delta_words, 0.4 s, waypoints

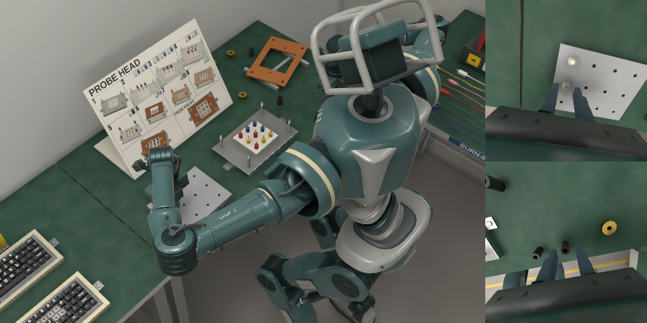R 268 1310 1294, -1 100 0, 68 0 73, 34. L -204 1304 881, 0 100 0, 68 0 74, 28. Base. Camera 1357, -1 78 62, 100 1 0

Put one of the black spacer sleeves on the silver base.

R down 22 near 2 tipaway 0 L right 0 tipaway 0 B500500500
